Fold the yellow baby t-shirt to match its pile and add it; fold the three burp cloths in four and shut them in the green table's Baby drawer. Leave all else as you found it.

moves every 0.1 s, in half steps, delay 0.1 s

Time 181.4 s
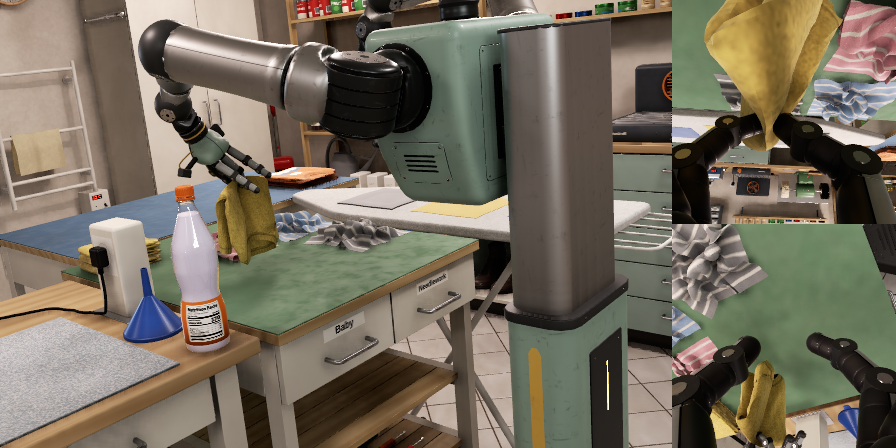C514 R514552652490599510531513406034t500473645i523603629m500525646r477603629e592467665 L433569652537583543425499566002t500501640i523397629m500481642r477397629e435495547

hold
hold
hold
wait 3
L496496499500496500500
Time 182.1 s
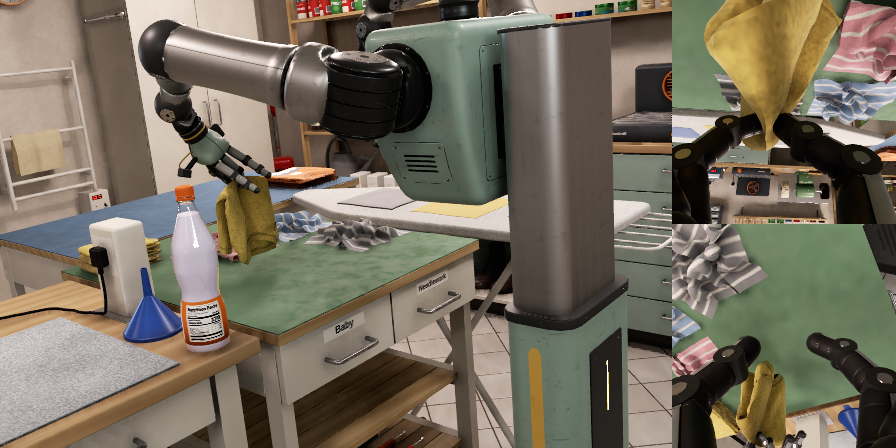C514 R514552652490599510531513406034t500473645i523603629m500525646r477603629e592467665 L433569652537583543425499566002t500501640i523397628m500481642r477397629e435495547

L489492503500490500500
L481488507500484500500
L477486508502480499500
L474484509502478499500
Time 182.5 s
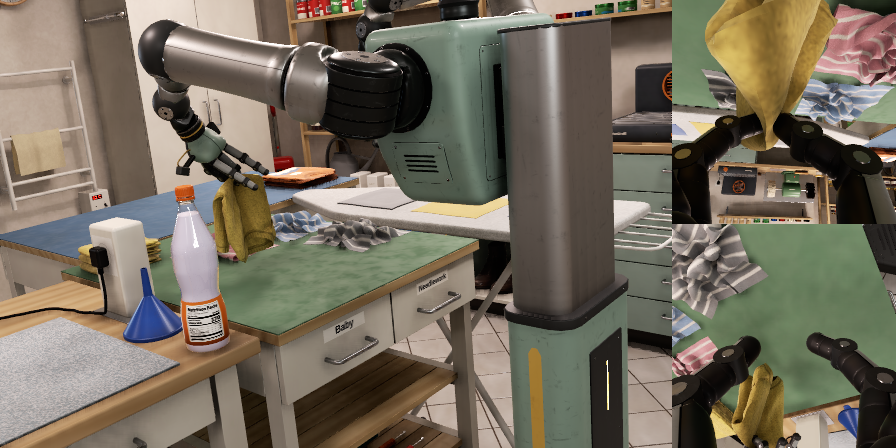C514 R514552652490599510531513406034t500473645i523603629m500525646r477603629e592467665 L429567654532582547418499558002t500501640i523397628m500481642r477397629e434496546

L472486509502478501500
L474484509502478501500
L476486510502478499500
L476488510502478499500
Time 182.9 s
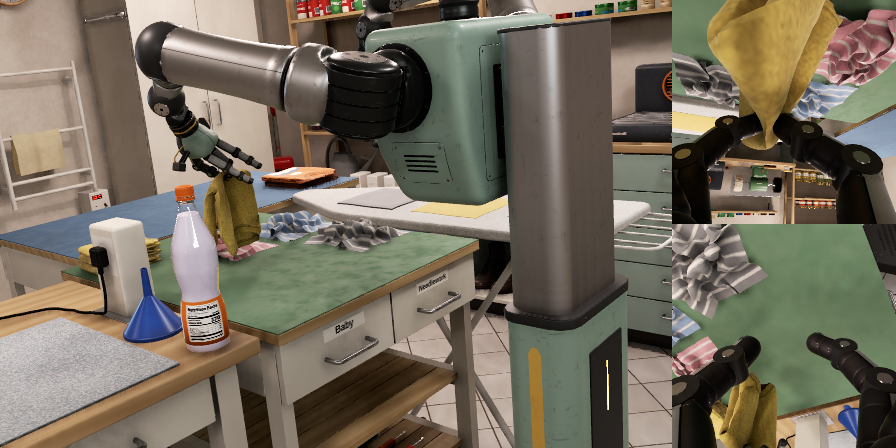C514 R514552652490599510531513406034t500473645i523603629m500525646r477603629e592467665 L423565656525582552411499545002t500501640i523397628m500481642r477397629e434496546

L475488507502478499500
L475488507502478499500i500497497
L477492508502478501500
L479492508502478501500
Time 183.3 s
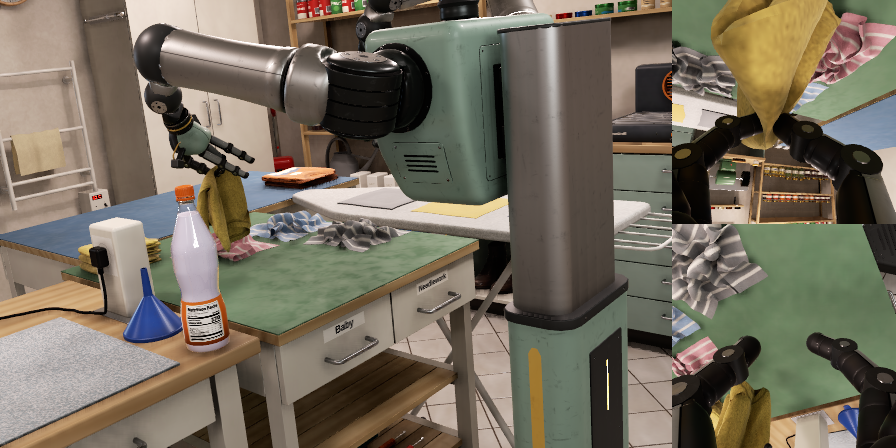C514 R514552652490599510531513406034t500473645i523603629m500525646r477603629e592467665 L417563659516581557404499528002t500501640i523395627m500481642r477397629e433497545

L477492508502478499500
L477496508502478499500
L477498508502478499500
L479496507502478499500
